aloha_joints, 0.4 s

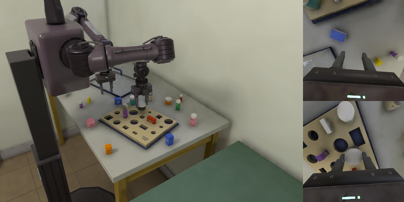R joints 94 22 -115 103 -67 -1 85, 424 -65 81, 0 0 -100, 100 -8 0, 50. L joints 99 48 -125 130 -64 -13 71, 322 181 80, 0 0 -100, -99 11 0, 49. Torso joints 932. Base. Camera -174 -1019 771, 49 71 -51, 83 -56 2
[1.734, 0.837, -2.178, 2.271, -1.116, -0.224, 1.239, 0.44, 1.649, 0.382, -2.000, 1.795, -1.166, -0.024, 1.476, 0.45, 0.932, 0.000, 0.000, 0.000]

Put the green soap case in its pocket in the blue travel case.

[1.721, 1.297, -2.201, 2.327, -1.176, -0.293, 0.617, 0.44, 1.610, 0.333, -1.984, 1.861, -1.174, -0.077, 1.595, 0.42, 0.933, 0.000, 0.000, 0.000]
